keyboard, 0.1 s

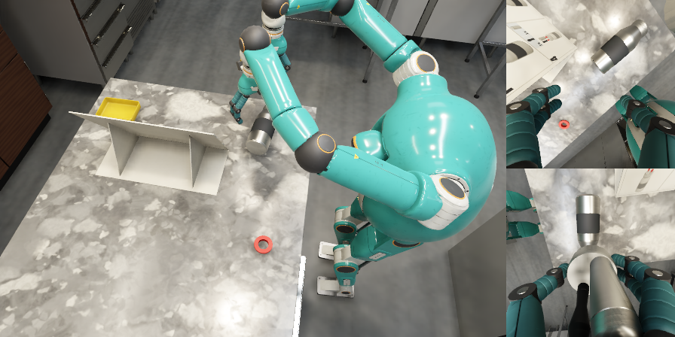R 67 741 876, -1 100 -1, -97 -1 24, 59, tips 0 -37 145, 12 37 146, -12 40 146. L 19 735 708, 2 100 2, 88 -2 48, 86, tips 0 52 145, 12 -51 147, -12 -51 147. Base. Camera 1912, 2 82 57, 100 -2 0

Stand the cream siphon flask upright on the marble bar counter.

R> a2 w3 e2 x15 L> z8 thumb 0 8 0 index 0 -8 0 middle 0 -8 0
